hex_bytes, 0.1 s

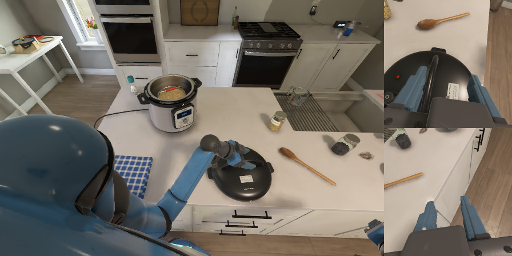R 582 571 89, 64 65 42, 54 0 -84, 40. L 246 609 367, 80 59 9, 11 1 -99, 68. Base. Head 32 48. Camera 1715, 0 74 67, 100 0 0

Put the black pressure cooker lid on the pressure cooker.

80080080080080080091D7B679D89581A7CB824482800800800800800
